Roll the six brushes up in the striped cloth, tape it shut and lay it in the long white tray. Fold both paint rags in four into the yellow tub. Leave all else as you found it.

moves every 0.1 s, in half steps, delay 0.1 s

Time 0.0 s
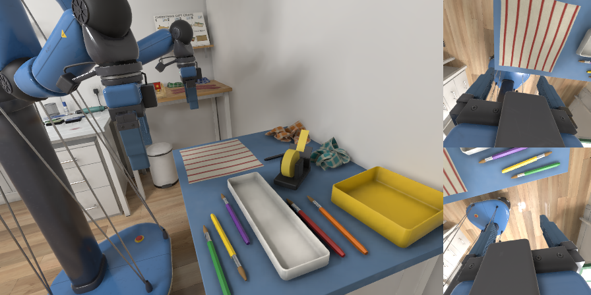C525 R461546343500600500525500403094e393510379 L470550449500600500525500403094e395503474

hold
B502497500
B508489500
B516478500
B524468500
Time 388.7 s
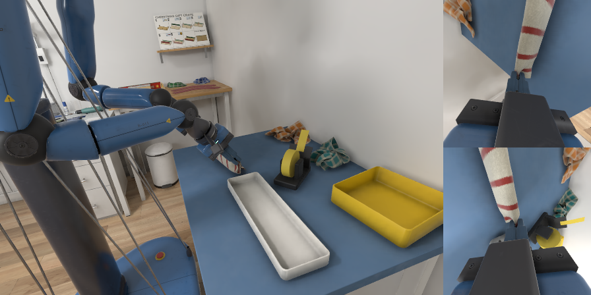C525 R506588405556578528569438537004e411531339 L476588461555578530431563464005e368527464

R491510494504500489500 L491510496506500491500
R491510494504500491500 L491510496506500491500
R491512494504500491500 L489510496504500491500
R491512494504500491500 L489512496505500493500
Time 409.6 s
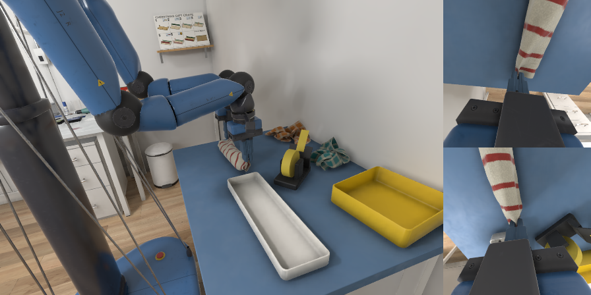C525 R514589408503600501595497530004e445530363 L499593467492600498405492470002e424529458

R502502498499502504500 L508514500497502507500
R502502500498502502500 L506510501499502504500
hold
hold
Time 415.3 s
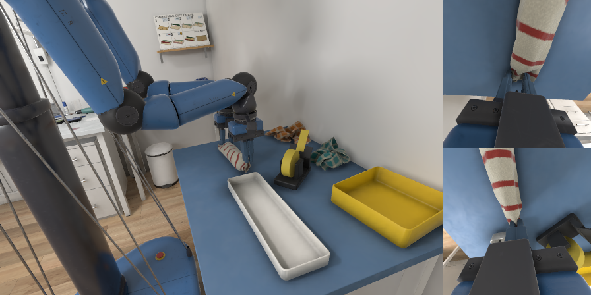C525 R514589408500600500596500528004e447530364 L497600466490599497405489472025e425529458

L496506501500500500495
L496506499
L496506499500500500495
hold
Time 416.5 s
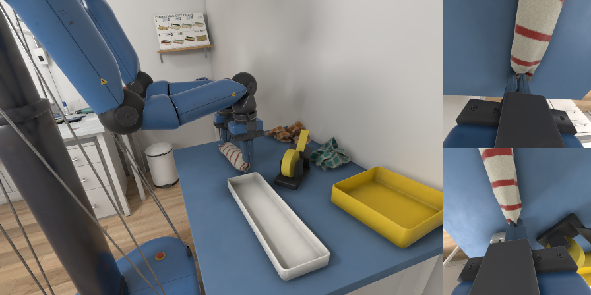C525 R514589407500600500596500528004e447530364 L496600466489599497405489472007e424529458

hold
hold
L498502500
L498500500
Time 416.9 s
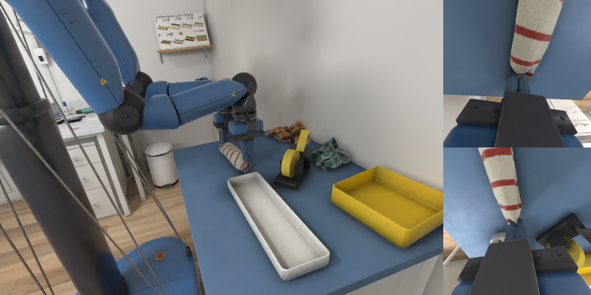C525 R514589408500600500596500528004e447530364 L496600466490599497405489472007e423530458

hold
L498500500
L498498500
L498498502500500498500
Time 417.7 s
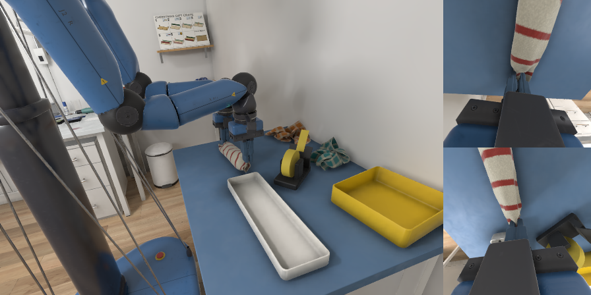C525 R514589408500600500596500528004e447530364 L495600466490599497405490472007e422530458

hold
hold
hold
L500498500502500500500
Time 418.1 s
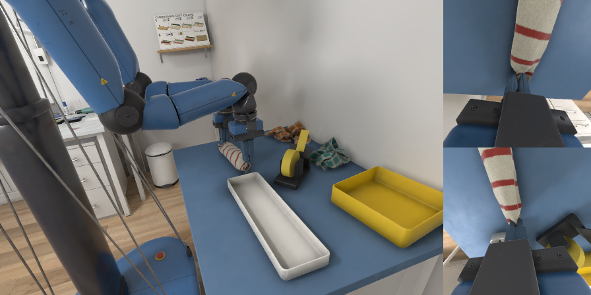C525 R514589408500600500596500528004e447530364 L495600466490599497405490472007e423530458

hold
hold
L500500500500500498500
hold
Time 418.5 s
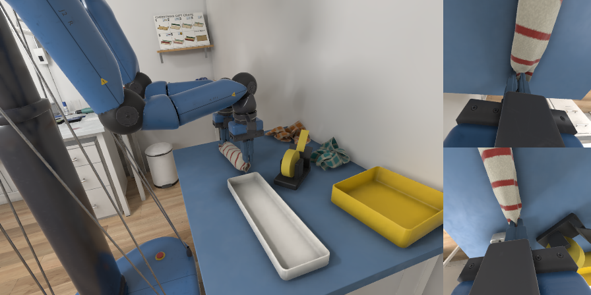C525 R514589408500600500596500528004e447530364 L495600466491600498405491472007e422530458

L498498500
hold
hold
hold
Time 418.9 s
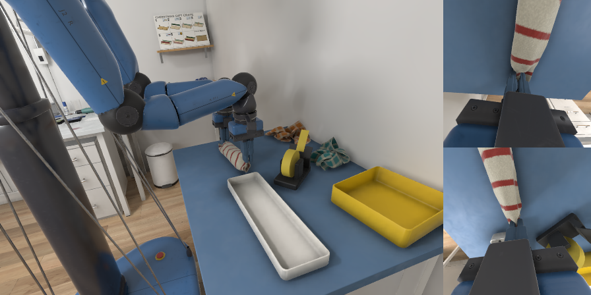C525 R514589408500600500596500528004e447530364 L495599466491600498405491472007e422530458

hold
hold
R498498500 L500496500502500498500
L500494500501500496500
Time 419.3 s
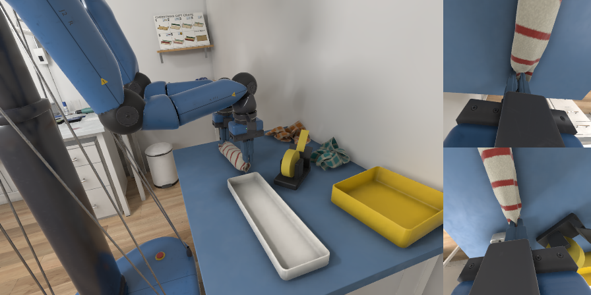C525 R514589408500600500596500528004e447530364 L495599466492600498405491472007e422530458

L500492500501500496500
R498498498500500498500 L500490502501500496500
L500490500501500496500
R498500500502500498500 L498490500503500495500
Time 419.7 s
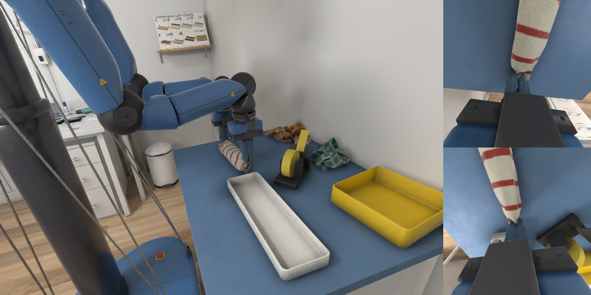C525 R514589407501600500596499529004e446530364 L495597466495600499404495471007e420531458

R498500498 L498490500503500493500
R498498498502502498500 L500488500501500494500
R498498498501502496500 L498486500501500494500
R496498499 L498486500503500493500
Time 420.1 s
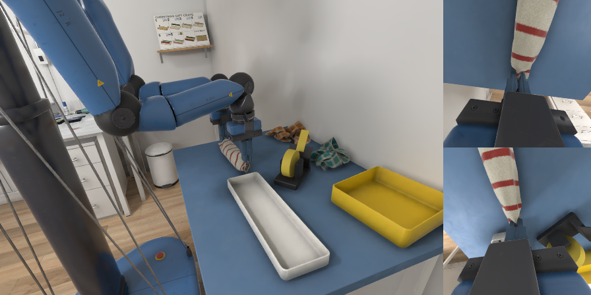C525 R514589407503600501596497528004e445530363 L495595466500600500404500471007e417531457

R496496499501500496500 L498486502503500493500
R496498499 L498484502501500494500
R496498499500500498500 L498482500501500494500
R496496499500500498500 L498482500503500495500
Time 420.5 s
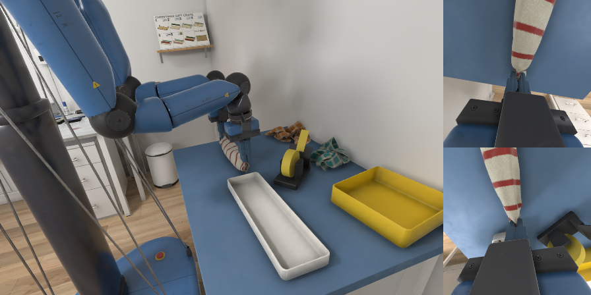C525 R513589407505600501596494528004e443531362 L495592467505600502404505471007e413532457

R496498499502500498500 L498490500502500498500
hold
hold
hold
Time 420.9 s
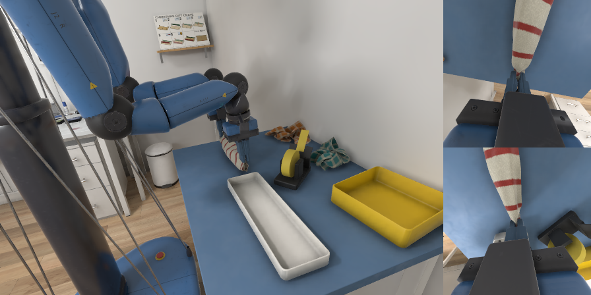C525 R512588407507600502596493528004e442531361 L494590467507600502404507472007e411532457

R496498499501500494500 L494498499503500493500
R491498498503500487500 L489496498503500487500
R487498497505500485500 L485496497505500485500
R487496497505500485500 L485496497505500483500
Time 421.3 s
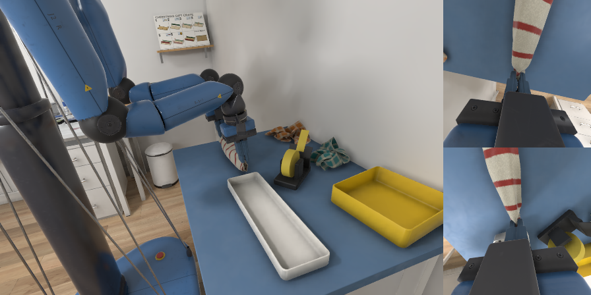C525 R511588407513599504595487528004e439532360 L493590466513599504405513472007e407533456

R489498496505500485500 L487498498505500483500
R491500496505500485500 L489498498505500485500
R491500498503500485500 L489500498503500487500
R489500498503500483500 L489502498503500485500
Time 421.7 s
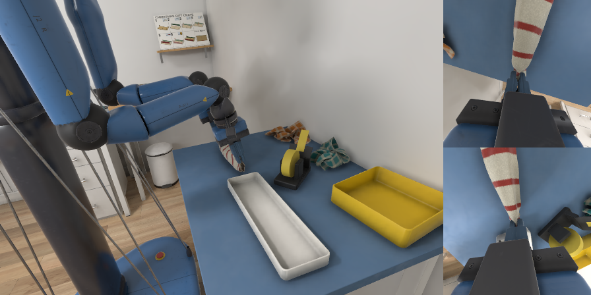C525 R509588406524597507593475527004e431533355 L490589466525597508407526473007e397533455

R489502498505500485500 L491502498505500485500
R489504496505500485500 L489504498505500485500
R491504498505500485500 L489504498505500485500
R491506498505500485500 L491506498505500485500
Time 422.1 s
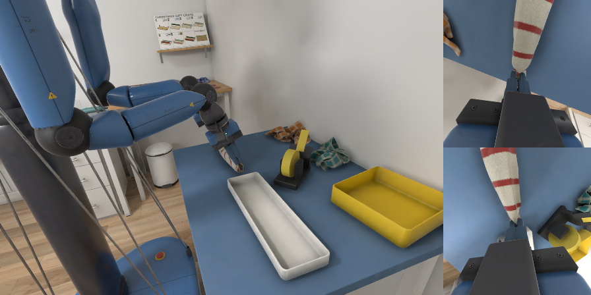C525 R506589405536593510589463527004e424533349 L488590465536593511411537474007e389532455

R491506498505500485500 L491506498505500485500
R491506498505500485500 L491506498503500485500
R491506498505500485500 L491506498503500485500
R491506498505500483500 L491506498505502485500
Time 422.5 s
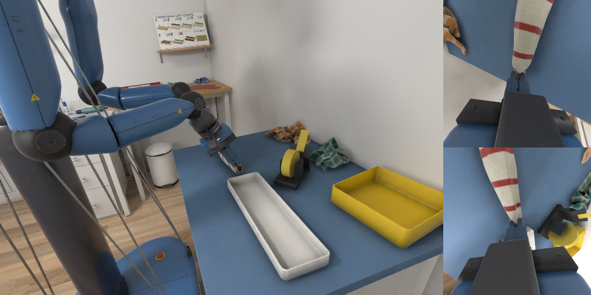C525 R505590405546588514584452525004e419532344 L486591465546588514416548475007e381531455

R491508496503500485500 L489508498505500485500
R491508498503500485500 L491508498505500483500
R491508498505500485500 L491510498505500485500
R491508498505500485500 L491510498505500485500
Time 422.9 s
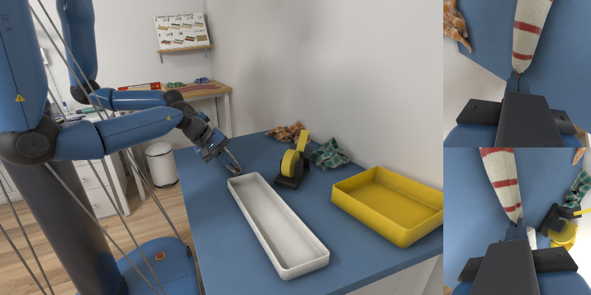C525 R503592404556581516578442523004e415531339 L484593464556581517422559477007e374529456

R493508497505500485500 L494508499503500485500
R493508497505500485500 L492508500503500485500
R494508499503500487500 L494506499503500487500
R494508499502500489500 L493506497504500489500
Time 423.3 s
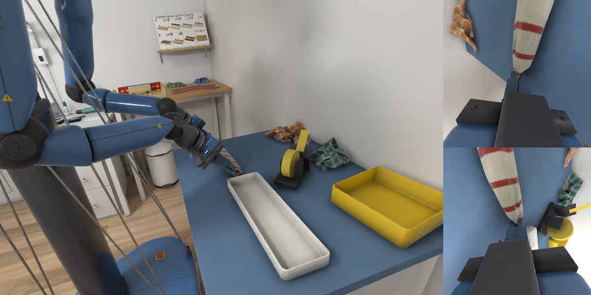C525 R501594404565574519571432521004e412530335 L483595464565573520430568479007e369528457

R493510497502500489500 L494506499504500489500
R494510499504500489500 L496506499504500489500
R496508499504500489500 L496506499502500489500
R498506498504500489500 L496506499502500489500
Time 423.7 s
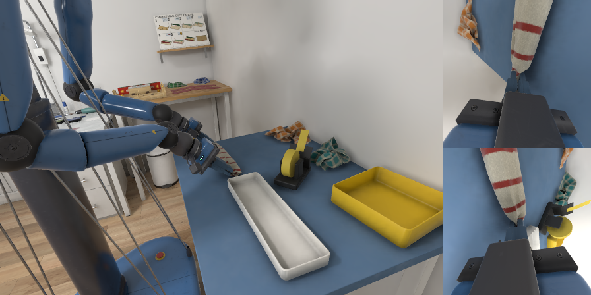C525 R500596404571568521565426519004e412530332 L482596464571567521435574481007e367527458

R496508499504500489500 L496504499504500489500
R496508499502500489500 L496504499504500491500
R498506498
L500502500500500498500
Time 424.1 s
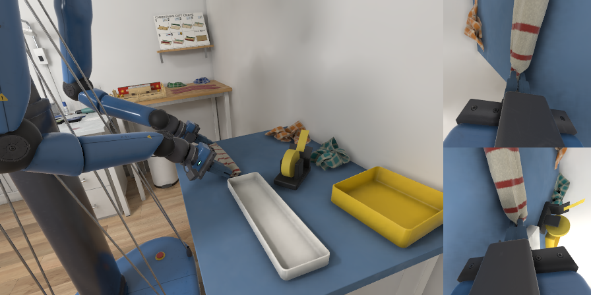C525 R499597403576562522559421518004e412529331 L481597463575562523441579483007e365526460

hold
hold
R500498500500500500511 L500498502500500500509
L500496502
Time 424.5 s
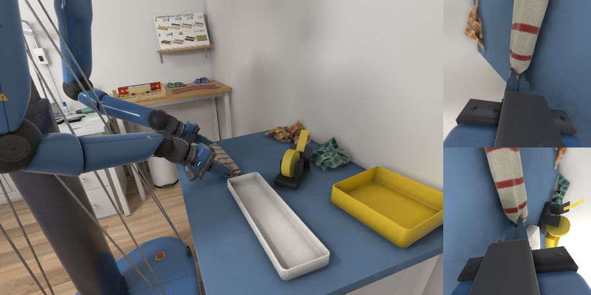C525 R499597403576562522559421518004e412529331 L481598463576561523441579483007e365526460

hold
hold
hold
R500498500
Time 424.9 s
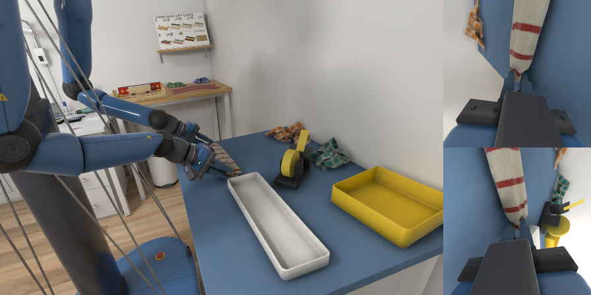C525 R499597403576562522559421518015e412529331 L481597463576561523441579483016e365526460

hold
hold
R493498497 L494496499
R489494494 L487494498
R486492493 L485492499
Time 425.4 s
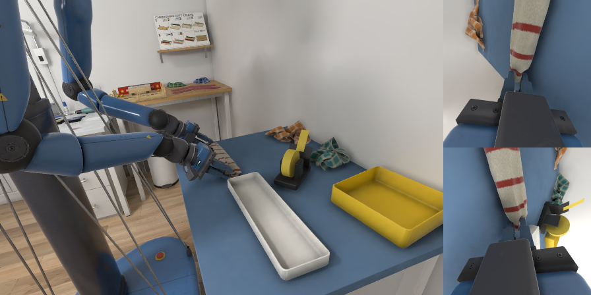C525 R498597403576562522559421518015e412529330 L480597463576561523441579483016e365526460

R487488495500500500503 L485488499
R489486496 L486486501500500502500
R491486496500500502505 L486484503
R493482493498500509500 L487482505498500509500
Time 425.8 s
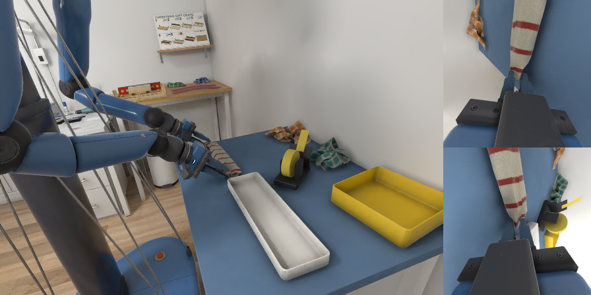C525 R495595402576562522559421518015e411528327 L477595463575562523441579483016e361525461

R493478495495500515506 L487480505497500515500
R491474496495500517500 L485476505495500515500
R491468496495500515500 L483472506495500515500
R493462495495500515500 L483468508495500517500
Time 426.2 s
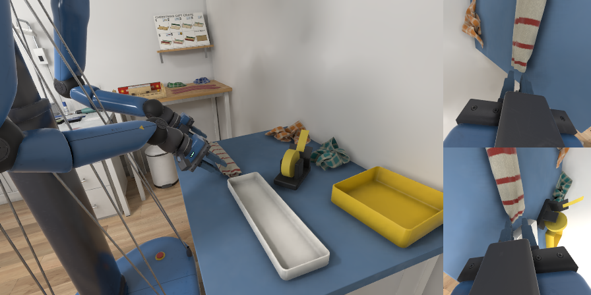C525 R494590401569569520566428520021e409528326 L474590464570569521434573481016e358523459

R493462497495500515500 L486468509495500515500
R496478499498500511500 L493480506498500509500
R500492500499500504503 L498494500499500504500
hold
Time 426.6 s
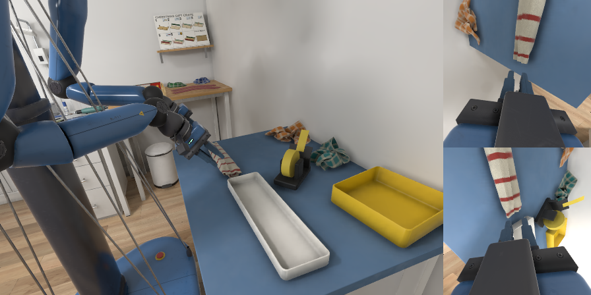C525 R492583400562577518573436522021e407528327 L471584466562576519427565479016e356522456

hold
hold
R500500500
hold
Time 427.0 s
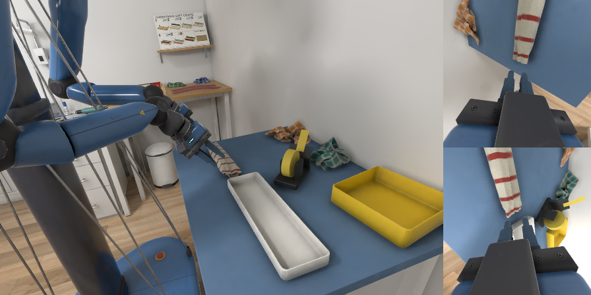C525 R492583400561577518574436522024e408528327 L471584466562577518426564479016e356522456

hold
R511488504505512505500
R520478506510524510500
R524474507511526512500
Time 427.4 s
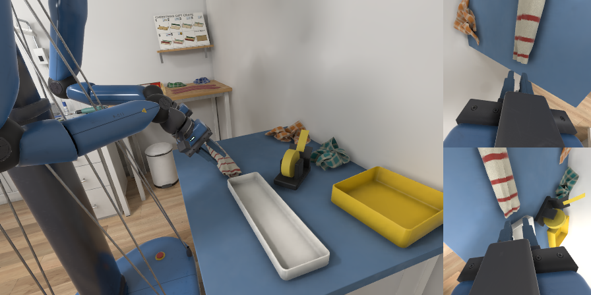C525 R494581400560578516576438516024e408528328 L471584466562577518427564479016e356522456

R524474507509526513500
R524474509509526513500
R524474507510526510500
R524474505510526510500
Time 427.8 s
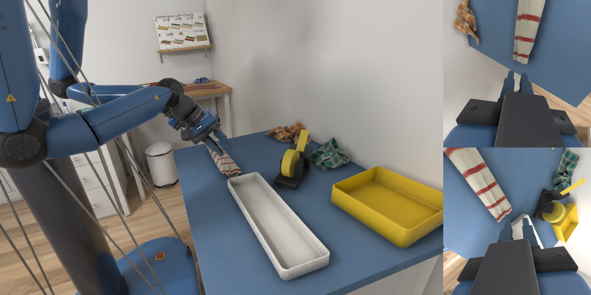C525 R499575402556583510583445495024e413531336 L471584466562577518427564479016e356522456

R524476505509526513503
R524478507511526512500
R522478508511526512500
R524478505509526513500
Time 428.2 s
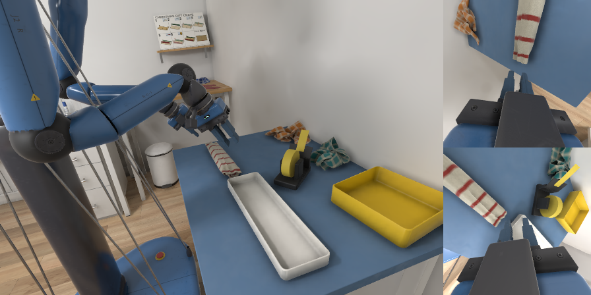C525 R504570404550587507585454474027e419532343 L471584466562577518427564479016e356522456

R524480507509524513500
R524482507511526512500
R524482507511526512500
R524482505509526513500
